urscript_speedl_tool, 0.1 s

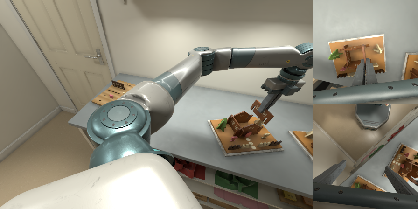R 516 305 88, 0 100 0, -36 0 93, 128. L 502 439 429, -1 100 0, 99 1 11, 5. Base. Head 69 43. Camera 604, 0 68 73, 100 1 0

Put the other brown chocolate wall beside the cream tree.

speedl(in_tool([0.004, 0.007, -0.002, 0.00, 0.00, 0.00]), a=5) # right
rq_move(0) # right
speedl(in_tool([-0.002, 0.000, 0.017, 0.00, 0.00, 0.00]), a=5) # left
rq_move(255) # left
set_base([0.000, 0.000, 0.00])
set_head([0.00, 0.00])
